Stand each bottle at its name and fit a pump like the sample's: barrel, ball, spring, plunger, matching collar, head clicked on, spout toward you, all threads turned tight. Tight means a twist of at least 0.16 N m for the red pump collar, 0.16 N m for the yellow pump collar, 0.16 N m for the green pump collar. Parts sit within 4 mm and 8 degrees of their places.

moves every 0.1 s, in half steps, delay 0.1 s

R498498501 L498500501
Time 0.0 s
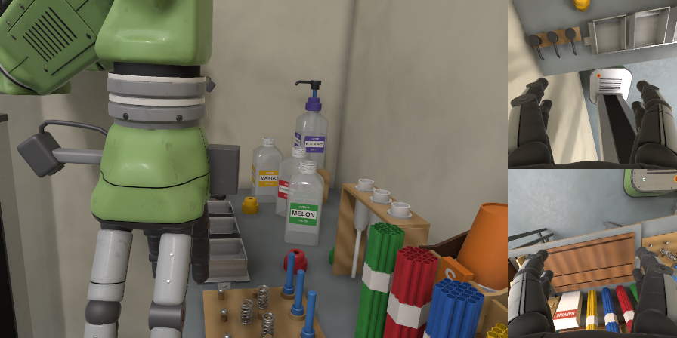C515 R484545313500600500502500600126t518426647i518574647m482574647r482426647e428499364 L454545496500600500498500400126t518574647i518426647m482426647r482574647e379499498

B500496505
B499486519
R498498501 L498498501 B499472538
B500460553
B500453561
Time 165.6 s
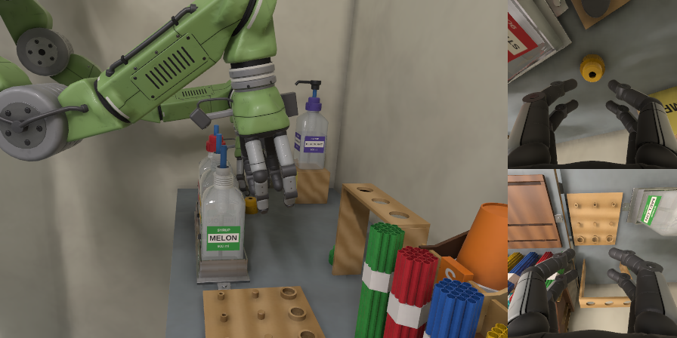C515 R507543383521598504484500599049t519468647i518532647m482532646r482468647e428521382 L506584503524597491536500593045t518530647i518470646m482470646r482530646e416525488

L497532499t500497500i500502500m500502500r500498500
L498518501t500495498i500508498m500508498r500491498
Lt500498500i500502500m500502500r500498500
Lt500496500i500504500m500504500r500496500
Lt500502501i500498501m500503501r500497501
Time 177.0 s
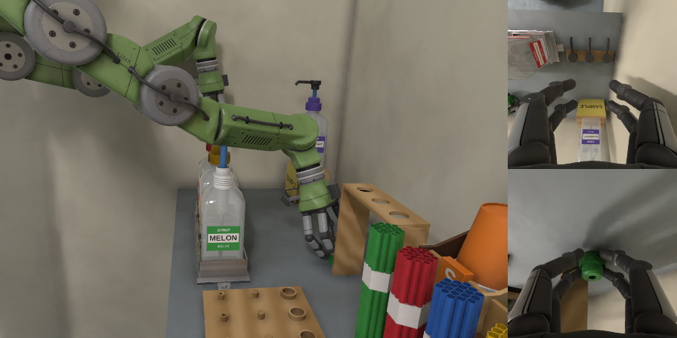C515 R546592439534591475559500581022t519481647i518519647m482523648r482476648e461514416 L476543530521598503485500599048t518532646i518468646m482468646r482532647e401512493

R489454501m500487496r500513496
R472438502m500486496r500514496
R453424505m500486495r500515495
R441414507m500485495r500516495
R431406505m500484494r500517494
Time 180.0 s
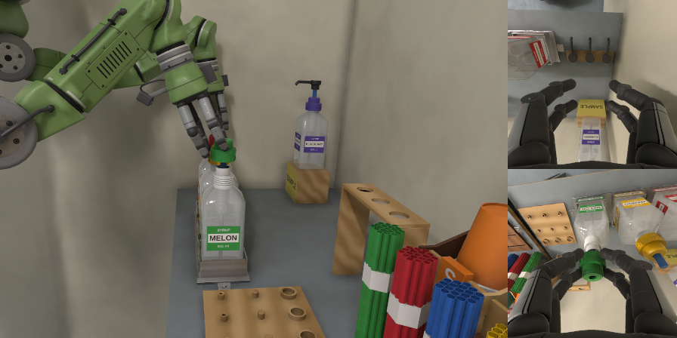C515 R482538426542591503493500600022t519481647i518519647m482524648r482477648e408528386 L476543530521598503485500599048t518532646i518468646m482468646r482532647e401512493

R500530500
R500524500m500463482r500536482
R500516500m500463481
R499512498m500462481r500537481
R498508496
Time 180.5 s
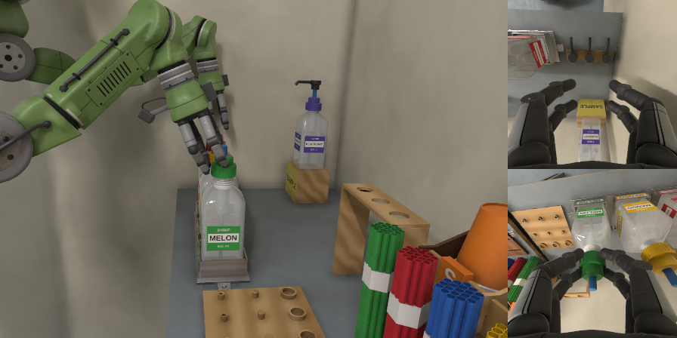C515 R483544426542591503493500600022t519481647i518519647m482524648r482477648e407531385 L476543530521598503485500599048t518532646i518468646m482468646r482532647e401512493

R497504499m500461480r500538481
R497504499
Rm500460480r500539480
hold
hold
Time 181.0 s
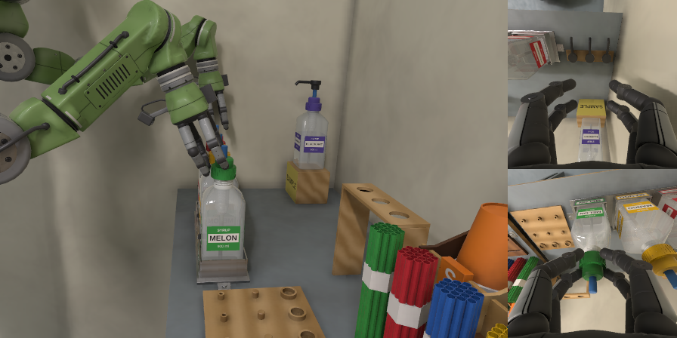C515 R483544426543590503493499600022t519481647i518519647m482524648r482477648e407532385 L476543530521598503485500599048t518532646i518468646m482468646r482532647e401512493

hold
hold
hold
R499502498t500497500i500503500m500463481r500537481
Rt500491500i500509500m500468483r500531483
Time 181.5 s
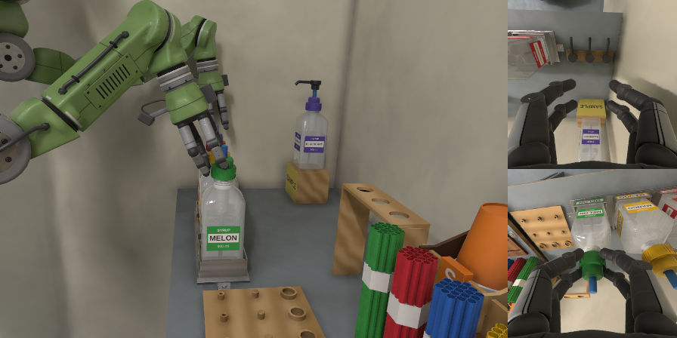C515 R483544426543590503493499600023t519480647i518519647m482524648r482477648e407532385 L476543530521598503485500599048t518532646i518468646m482468646r482532647e401512493

Rt500488500i500513500m500474486r500526486
Ri500510500m500476487r500524487
R497500499t500495500m500477488r500523488
Rm500478489r500521489
Rm500479490r500520490
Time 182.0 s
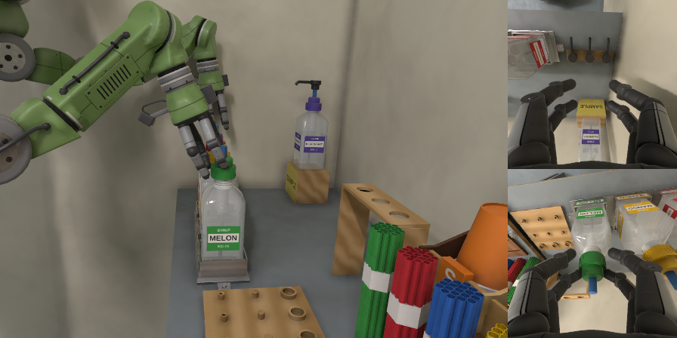C515 R483545426542591503493500600047t519468647i518532647m482524645r482476645e407531385 L476543530520598503485500599048t518532646i518468646m482468646r482532647e401512493

Rm500481492r500519492
Rm500482493r500518493
Rm500483493r500517494
Rm500485494r500516495
Rm500486495r500514495
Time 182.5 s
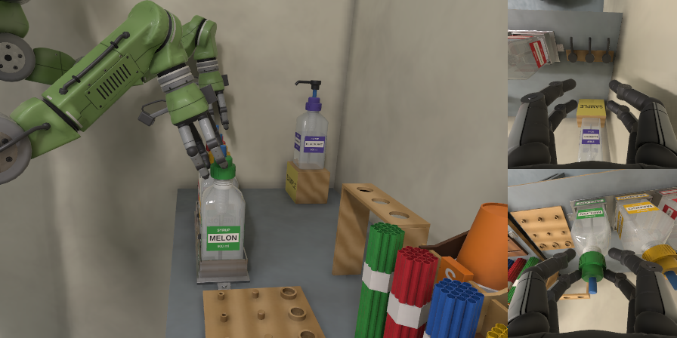C515 R483545426542591503493500600048t519468647i518532647m482524645r482475644e407531385 L476543530521598503485500599048t518532646i518468646m482468646r482532647e401512493

R499494498m500487496r500513496e499492498 L499492498e500492500
R499480498m500488497r500512497e499480498 L497480499e500480500
R499464498m500490497r500510498e500466500 L497464499e500466500
R496452497m500491498r500509498e504458503 L497452499e503458501
R497448499m500493498r500507498e504454503 L499448498e503454501
